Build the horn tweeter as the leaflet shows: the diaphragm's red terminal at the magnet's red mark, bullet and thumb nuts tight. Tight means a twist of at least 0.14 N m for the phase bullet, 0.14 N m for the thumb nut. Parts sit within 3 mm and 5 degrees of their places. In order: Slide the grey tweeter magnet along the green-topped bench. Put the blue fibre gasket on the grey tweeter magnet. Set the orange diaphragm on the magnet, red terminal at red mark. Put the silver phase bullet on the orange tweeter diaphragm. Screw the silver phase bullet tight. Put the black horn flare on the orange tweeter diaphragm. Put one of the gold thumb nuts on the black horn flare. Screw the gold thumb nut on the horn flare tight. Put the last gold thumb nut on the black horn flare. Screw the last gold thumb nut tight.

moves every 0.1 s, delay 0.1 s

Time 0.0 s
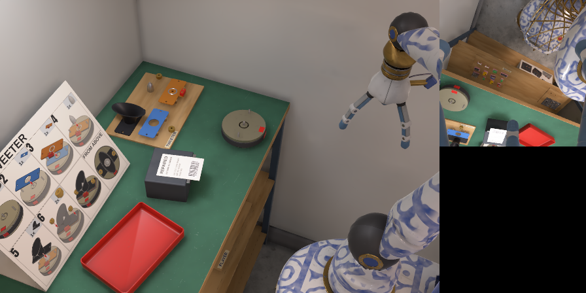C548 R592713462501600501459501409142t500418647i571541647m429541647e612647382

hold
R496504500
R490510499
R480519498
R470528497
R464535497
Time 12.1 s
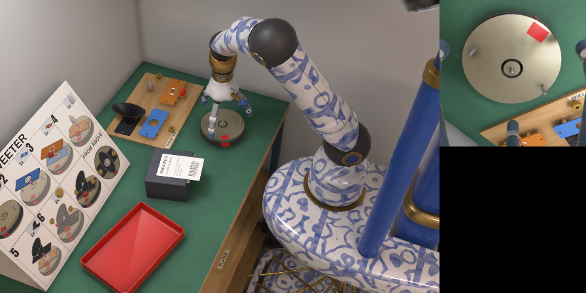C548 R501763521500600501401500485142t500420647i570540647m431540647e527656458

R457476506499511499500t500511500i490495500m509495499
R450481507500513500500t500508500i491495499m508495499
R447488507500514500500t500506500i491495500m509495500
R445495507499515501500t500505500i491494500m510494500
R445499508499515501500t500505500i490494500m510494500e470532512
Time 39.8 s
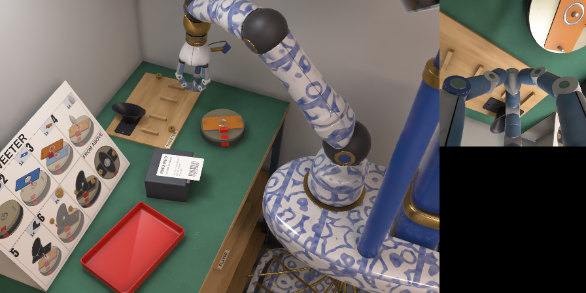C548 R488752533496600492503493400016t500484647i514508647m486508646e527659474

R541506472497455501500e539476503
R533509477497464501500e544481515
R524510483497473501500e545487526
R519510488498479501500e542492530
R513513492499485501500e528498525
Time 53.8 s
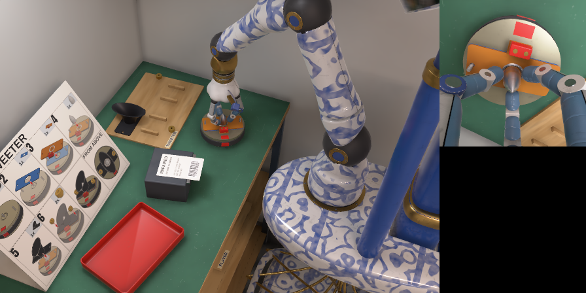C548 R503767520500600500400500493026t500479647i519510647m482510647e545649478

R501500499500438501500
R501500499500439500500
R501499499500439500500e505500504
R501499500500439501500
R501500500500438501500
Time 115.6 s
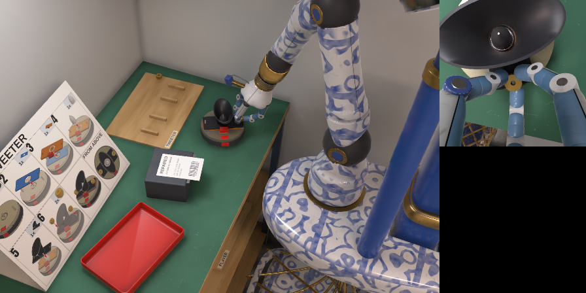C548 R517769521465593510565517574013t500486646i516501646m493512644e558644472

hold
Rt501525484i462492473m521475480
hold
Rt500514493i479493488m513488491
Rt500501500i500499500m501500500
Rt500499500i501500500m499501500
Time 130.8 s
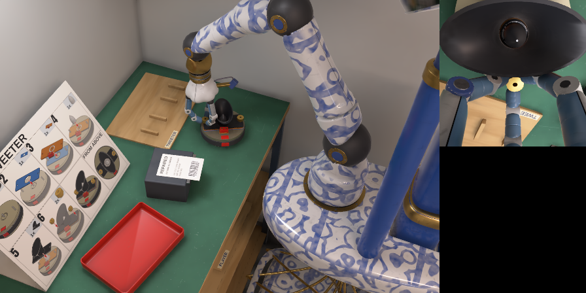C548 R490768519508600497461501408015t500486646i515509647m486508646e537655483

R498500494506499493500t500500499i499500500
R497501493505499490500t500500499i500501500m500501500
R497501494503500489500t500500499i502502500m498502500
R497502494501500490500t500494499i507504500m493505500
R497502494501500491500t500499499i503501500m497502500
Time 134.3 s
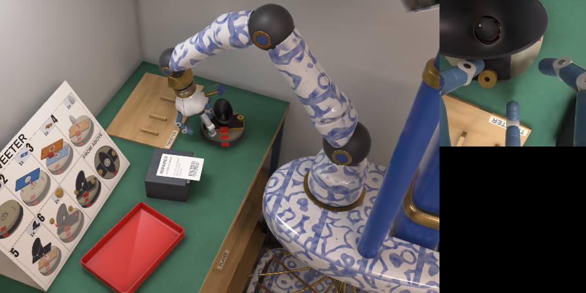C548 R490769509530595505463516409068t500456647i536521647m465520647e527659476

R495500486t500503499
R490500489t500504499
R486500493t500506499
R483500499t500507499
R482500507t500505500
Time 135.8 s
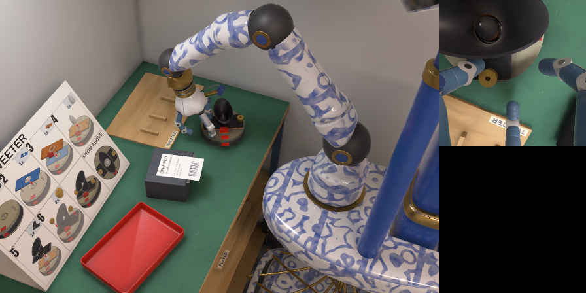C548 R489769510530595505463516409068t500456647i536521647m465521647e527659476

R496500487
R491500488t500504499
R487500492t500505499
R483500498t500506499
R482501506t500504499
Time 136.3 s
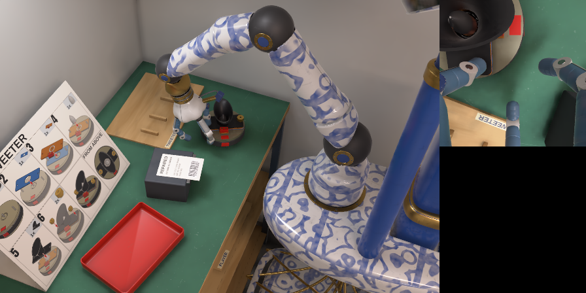C548 R486769505530595504461516409064t500462646i536521647m465521647e526660475

R486501511
R495500513t500499500
R501500514t500497501
R506500513t500496501
R511500510t500494501
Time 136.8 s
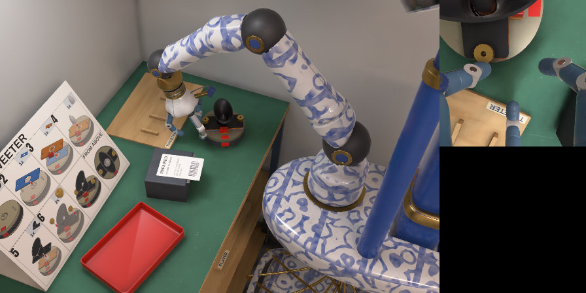C548 R482770511530595504463516408063t500464646i536521647m465521647e523663478

R515500505t500493501
R517500500
R514499493t500498501
R509499489t500501500
R504500487t500502500
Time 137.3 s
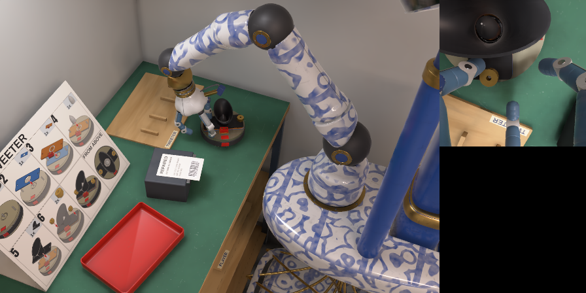C548 R489769510530595505463516409068t500456647i536521647m465521647e527659477

R498500486
R492500488t500503499
R487500491t500505499
R484500497t500506499
R482500504
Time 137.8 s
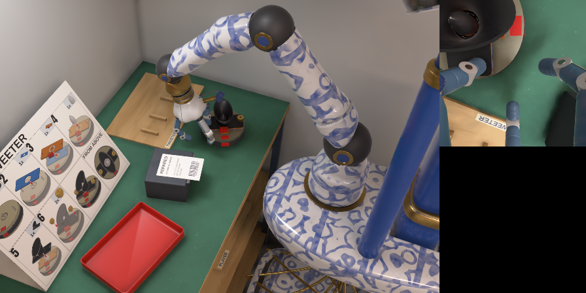C548 R486769505530595504462516409065t500461646i536521647m465521647e526660475

R485500510
R493500513
R500500514t500497501
R505500514
R510500511t500493501
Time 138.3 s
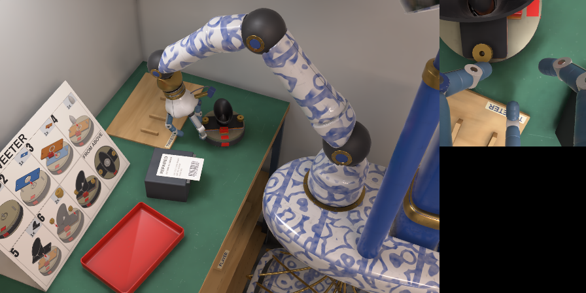C548 R483770512530595505463516408063t500464646i536521647m465521647e523663478

R514500507t500492501
R516500501t500492501
R515500494
R510500490t500500501
R505500487t500503500e503495490
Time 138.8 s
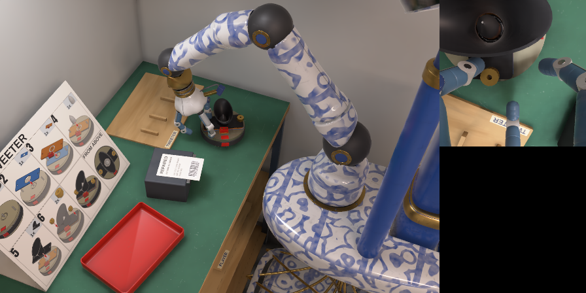C548 R489770510530595505463516409068t500456647i536521647m465521647e527660477

R499500486
R494499487
R488499491t500505499
R484500495t500506499
R482500502t500505499
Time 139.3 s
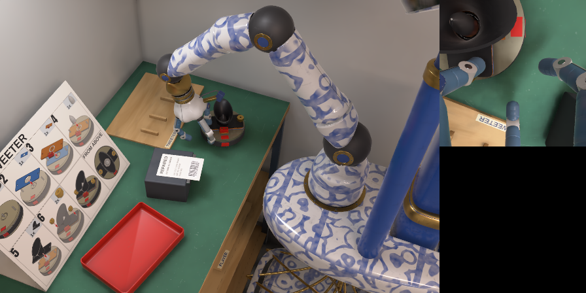C548 R485769505530595504462516409065t500461646i536521647m465521647e526660474

R484500510
R492500513t500499500
R499500514t500497501
R504500514t500494501
R509500513t500493501
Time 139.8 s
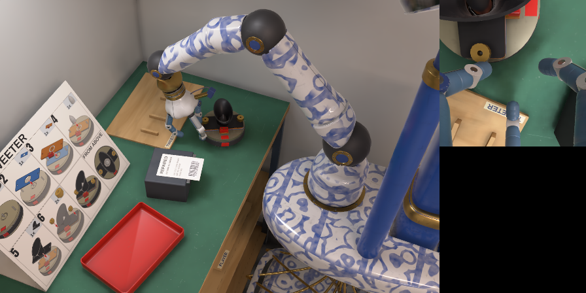C548 R482770511530595504463516408062t500465646i536521647m465521647e523663477

R514500508t500491501
R516500504t500492501
R512500503t500495501
R505500504t500500501
R502500503t500503500
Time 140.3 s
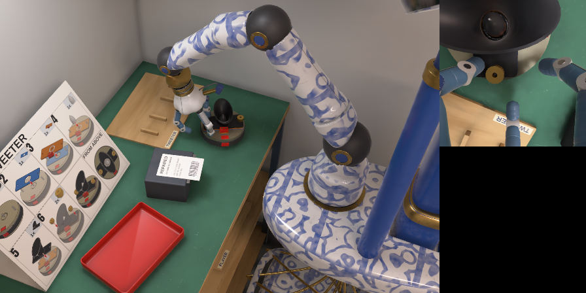C548 R488770514530595505463516409069t500455647i536521647m465521647e526661478

hold
hold
hold
R499500498
R499500496
R502500492
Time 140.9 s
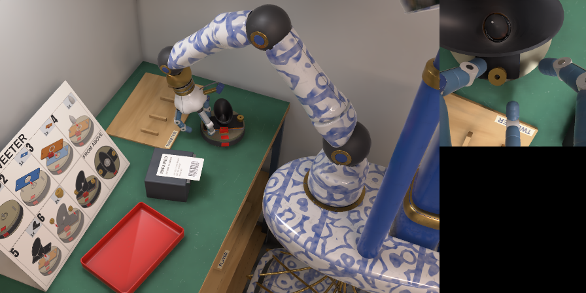C548 R488770514530595505463516409067t500458647i536521647m465521647e526661478

R506500490
R506499487
R502499486t500502500
R495500487
R490500489t500504499
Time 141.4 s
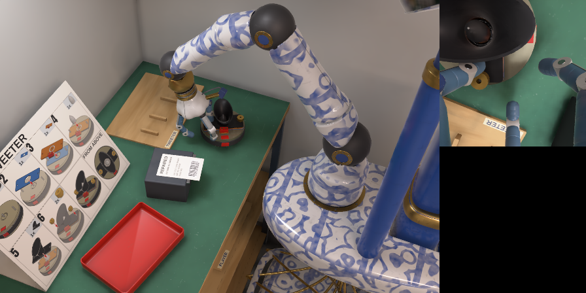C548 R489770507530595505462516409068t500456647i536521647m465521647e527659475

R486500494t500505499
R484500499
R484501506500499501500
R489501510
R495499512t500498500
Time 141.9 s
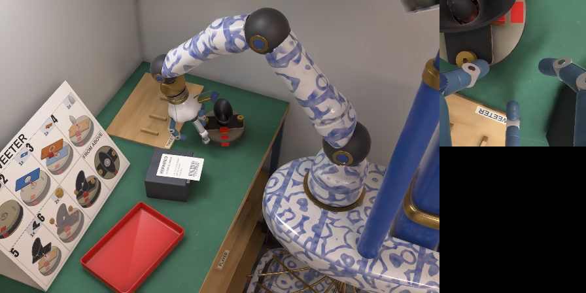C548 R483770506530595504462516409064t500462646i536521647m465521647e524662476

R500500514t500496501
R505500513t500495501
R509500511t500494501
R513500507t500493501
R516500503t500494501
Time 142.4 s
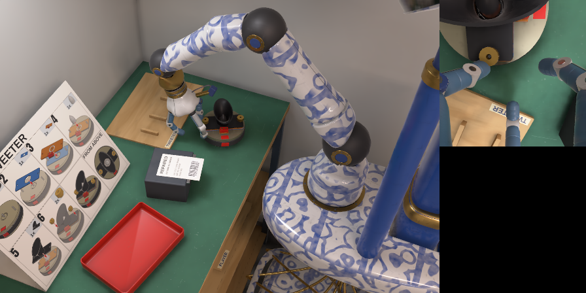C548 R484770512529596505463516408065t500461646i536521647m465521647e524662478

R513499498t500497501
R508499494t500500501
R505500492t500502500
R503500492t500503499
R501500492
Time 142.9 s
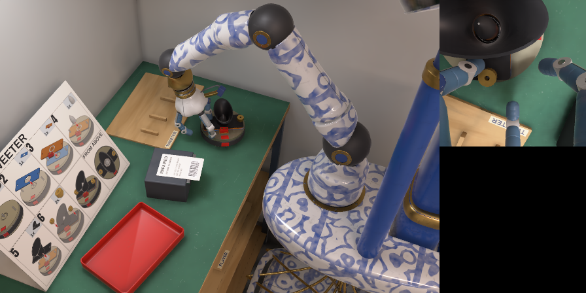C548 R489770510529596505463516409068t500456647i536521647m465521647e527659477

R499500491t500504499
R497499492t500505499
R496499493t500507499
R498500492
R501500493t500508499
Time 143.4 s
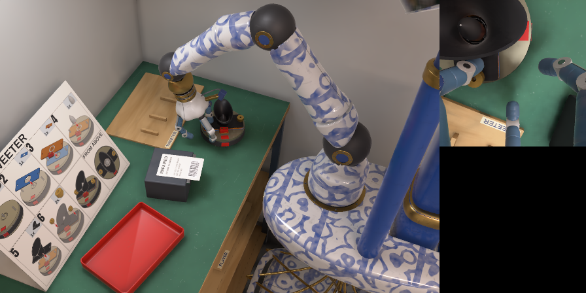C548 R489770507530595504462516409069t500455647i536521647m465521647e527659475

R505500501t500506499
R509500512t500501500
R504500519t500498501
R495500520t500497501
R485500515t500497500
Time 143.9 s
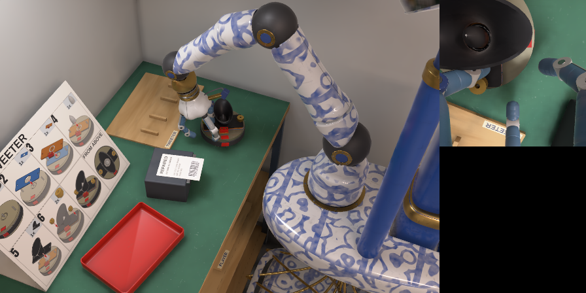C548 R490770512529595504462516409065t500461647i536521647m465521647e527660478

R480499508t500498500
R486500500
R496500495
R504499495
R507499497
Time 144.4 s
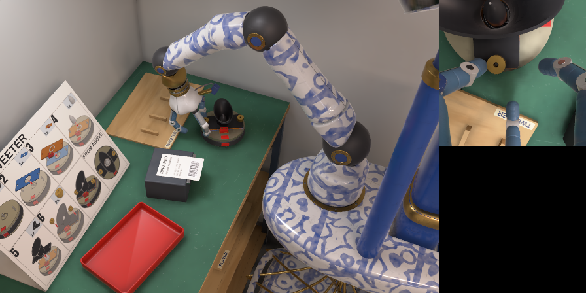C548 R485770513529595505463516409067t500458647i536521647m465521647e525662478

R509500497t500501500
R509500495
R508500492t500503500
R505500491
R501500491t500504499
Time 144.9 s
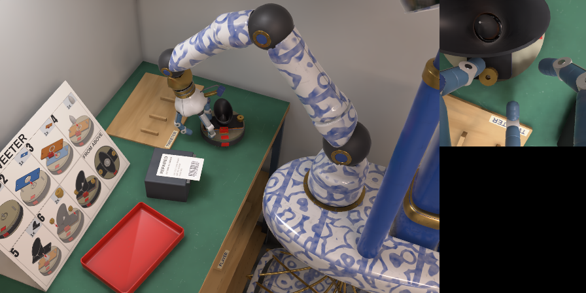C548 R489770511529596505463516409068t500457647i536521647m465521647e527659477

R499499492t500505499
R497499492
R496500492t500507499
R497500492
R500500493t500508499
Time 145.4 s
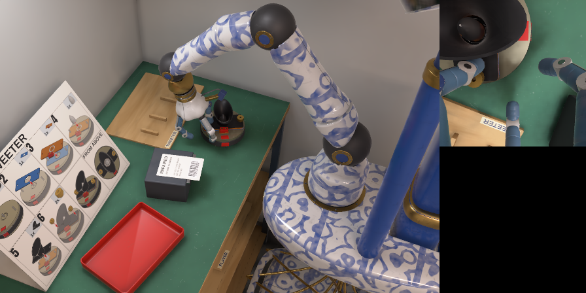C548 R489770507530595504462516409068t500457647i536521647m465521647e527659475

R506500502t500506499e501497497
R509500512t500501500
R502499520t500497500
R493500522t500496501
R493500515
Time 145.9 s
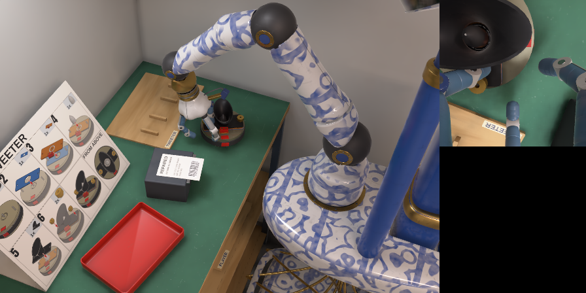C548 R490770511529596504462516409064t500462646i536521647m465521647e527660477

R497500506
Rt500499500
hold
Rt500503500i498499500m502498500
R499499502500498499500t500505499i495497499m505497499
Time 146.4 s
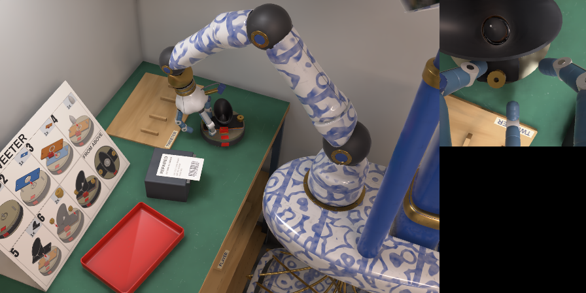C548 R489770514530595505463516409064t500461647i535520647m465520647e526660478

R499499505501496498500t500513497i485491496m515491496
R500499506501494498500t500504500i497498500m503498500
R501499505501494498500t500503500i497498500m503498500
R502499504500493497500t500512497i486492496m514492496
R501499504500493497500t500503501i498499501m502499501
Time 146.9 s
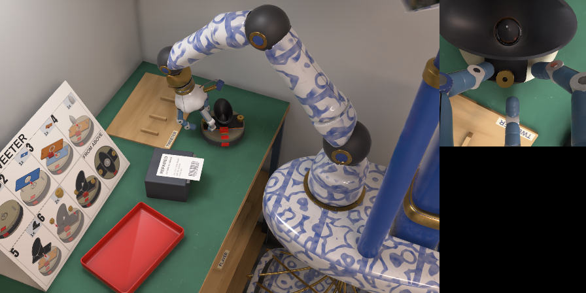C548 R489769516533594508472518406042t500470645i525514645m475514645e525661478

R501499504501493497500t500502502i499499502m501499502
R501499503501494497500t500502500i497498500m503499500
R501499503501495498500t500515494i481489491m519489491
R501499502500496499500t500504500i497499500m503499500
R501499501500498499500t500500502i502501503m498501503
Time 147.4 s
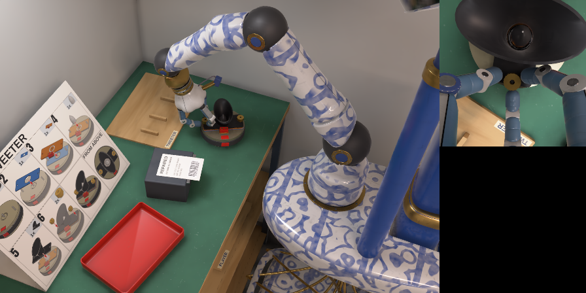C548 R489769518535593513483520403017t500481643i514509643m487507642e524662478

R500499501t500500501i498498500m501500501
Rt500516493i480488489m520489489
Rt500524487i470483479m529483479
Rt500496503i504503503m494504503
Rt500494503i507503503m491505504
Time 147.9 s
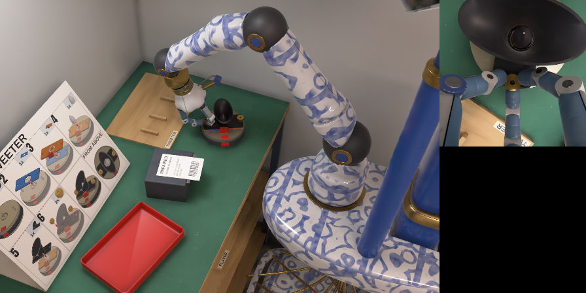C548 R489769518536592513484520403015t500483644i513509644m488507643e524662478

Rt500493504i509503504m490506505
Rt500496502i506502502m493504503
Rt500503500i498499500m502499500
Rt500508499i494497499m506496499
Rm507496499
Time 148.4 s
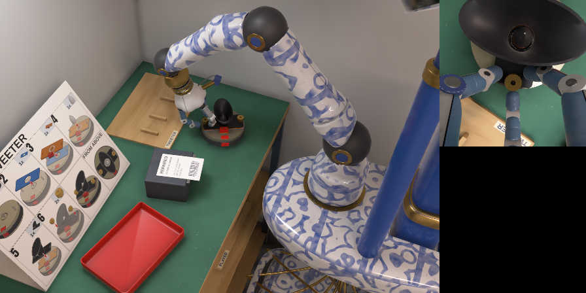C548 R489769518536592513484520403022t500482647i517510647m483510647e524662478

Rt500506499i495497499m506497499
Rt500501500i495497500m505497500
Rt500506497i493496496m507496496
Rt500516491i481489487m519489487
Rt500526485i471483477m529483477
Rt500527483i469482475m531482475
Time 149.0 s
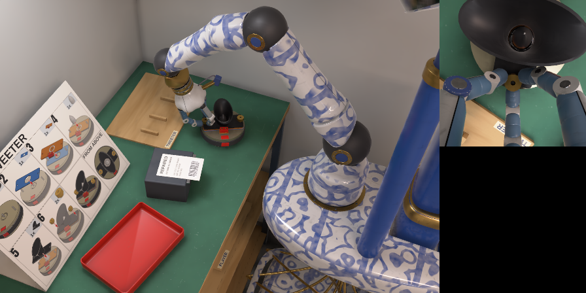C548 R489769518536592513484520403014t500485646i513508646m487508646e524662478

Rm530482476
R499499500500503500500
R499498500500510500500
R499498501500518500500
R499498501500524500500
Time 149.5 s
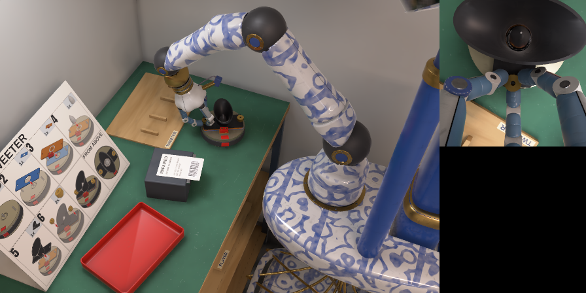C548 R489769518537593508470520407013t500486646i513508646m489509645e523663479

R500499501500527500500t500521488i476484483m521484484
R500499501500527500500t500519489i479486485m517485487
R500498501500525500500m516484487
R500498500500516500500
R500499500
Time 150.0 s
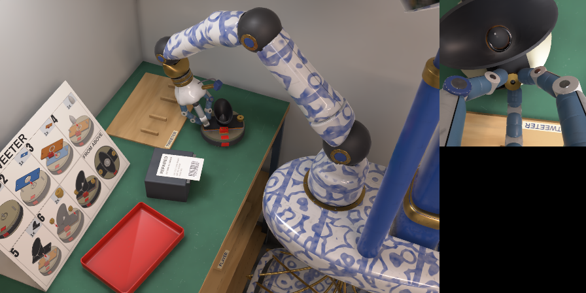C548 R489769519536593492434520428013t500485646i514507646m490508645e522666483

hold
Ri478487485
Rt500515492i483490489m513489491
Rt500505498i494496497m504496498
Rt500499500i501500500m499500500
Rt500499500i501501500m499500500
Rt500499500i501501500m499501500
Rt500498499i501501499m499501499
Rt500497499i503501499m497501499
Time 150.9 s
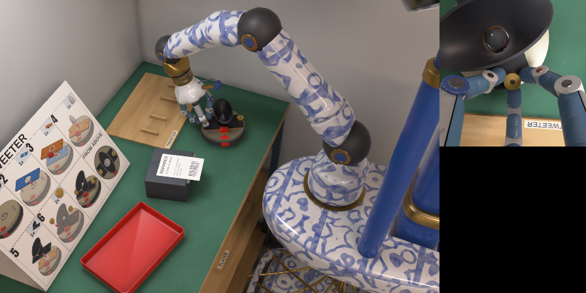C548 R489769519536593492434520428019t500482647i516509646m487510646e522666483

Ri502501500
Rt500498500m497501500
Rm497501501
R500499500500498500500i501501500
R500499499500487499500m498500501
R500500498500475499500m498500501
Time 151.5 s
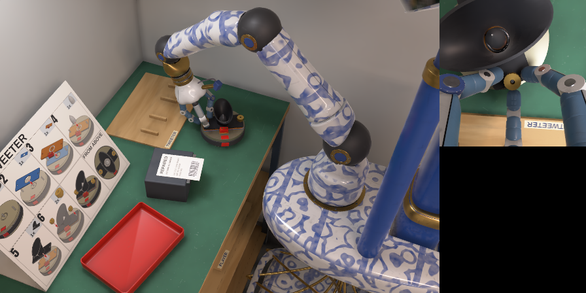C548 R489769519537593493436520426025t500479646i518510646m483511646e522666483

R500500498500468500500
R501500498500468500500
R501500499500473500500
R500500499500479500500
R500499499500488500500
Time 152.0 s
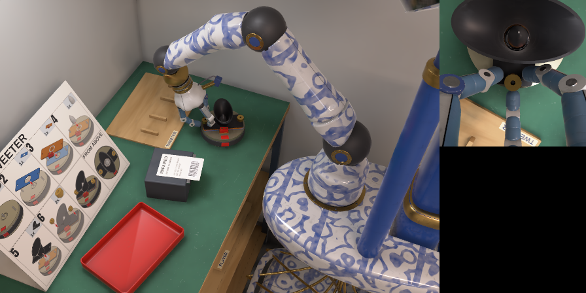C548 R489769518536592513484520403027t500479646i519510646m482511646e524662479

R500499499501495500500t500502500i498500500m502499500
R500500500t500507500i494497500m504497500
Rt500504500i492496500
Rt500504500i497498500m504497500
Rt500499500i501500500m504498500
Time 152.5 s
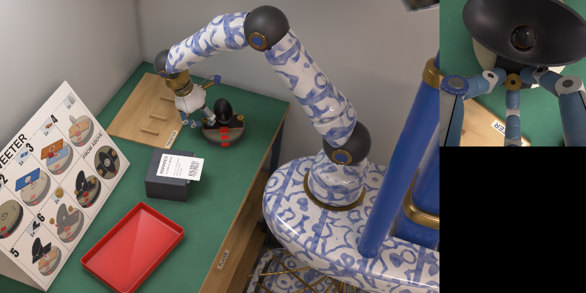C548 R489769518535592515489521403018t500483647i515509647m486508647e525661478

Rt500505498i493496497m506497497
Rt500514493i481489489m517490489
Rt500519490i474485483m523487484
Ri476486484
hold
R500499500500503500500m521490487
R500499500500511500500i477485484m521491487
R500499501500519500500
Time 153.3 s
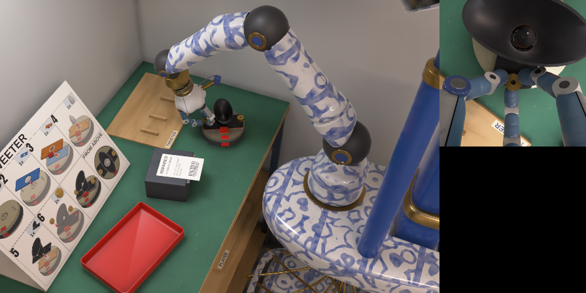C548 R489769518536592513482520404013t500485646i513508646m488506645e524662479

R500499501500526500500
R500499501500531500500e493509507
R500499501499531500500
R500499501499527500500t500520489i472485480m523489485
R500499500500516500500t500519489i473486481m521490486
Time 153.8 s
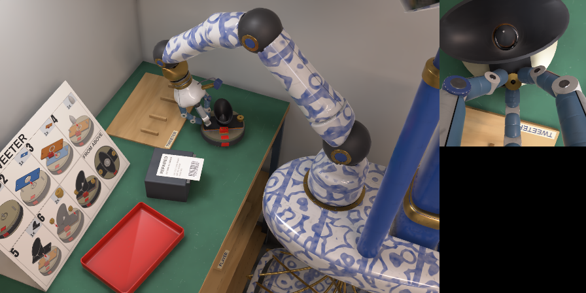C548 R489769519537593496441520422013t500485646i515507646m489506645e522666483

R500498499500506500500t500521488i470485478m523488484
Rt500519489i472486481m520490487
Rt500521487i470485477m523488484
Rt500517490i475487483m519490488
Rt500506498i491495496m507496497
Rt500499500i501500500m499500500
Rt500499500i501501500m499501500
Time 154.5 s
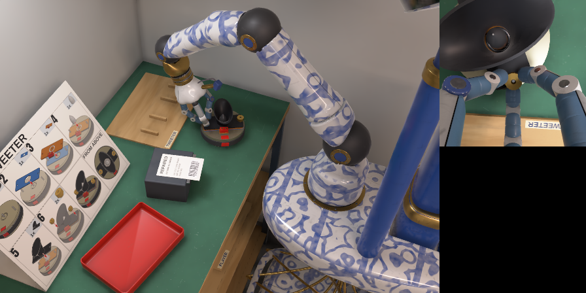C548 R489769519536593492434520428015t500484646i516507647m488507645e522666483

Rt500499499i501501499m499501499
Rt500499499i501501499m499501499
Rt500498499i502501499m498502499
R500500500i502501500
R500500500500498500500m499501500
R500500499500487500500
R501500498500475500500i501501500m499500501
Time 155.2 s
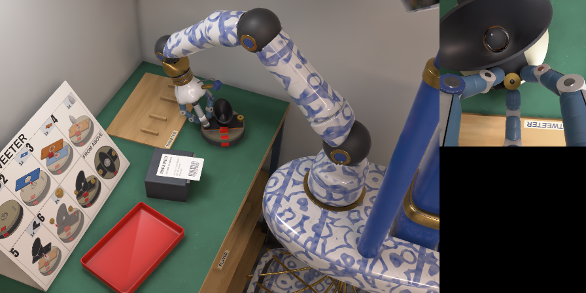C548 R489769519537593494439520423022t500481645i518509646m485509645e522666483

R500500498500468500500t500499501i501502500m498501501
R501500499501468500500t500498501m497501501
R500499499501473500500i500501500m498501501
R500499499500479500500
R500500499500487500500m499500501
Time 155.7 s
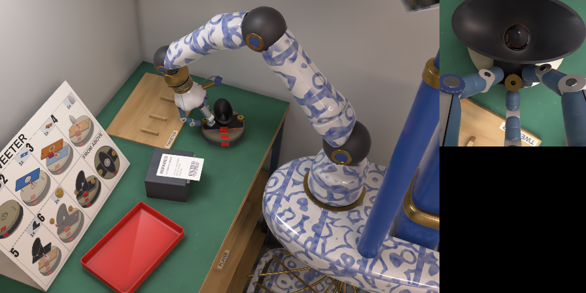C548 R489769518536592512481520404026t500479646i519510646m482510646e524662478

Rt500502500i498499500m501499500
R500500500500499500500t500507500i493497500m503498500
Rt500504500i496498500m504498500
Rt500504500i496498500
Rt500499500i500501500m504498500
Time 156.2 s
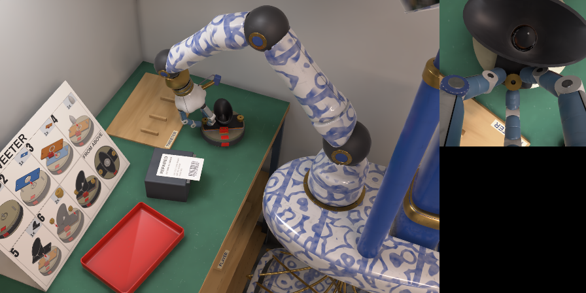C548 R489769518535593515489520403019t500483647i516509647m485509646e525662478

Rm504498500
Rm504498500
Rt500510496i487492493m511494494
R501499500t500517492i479487487m518489487
Rt500515493i481489489m516490489
Rt500516492i479488487m519489487
R501499500500501499500t500518490i476486484m521488485
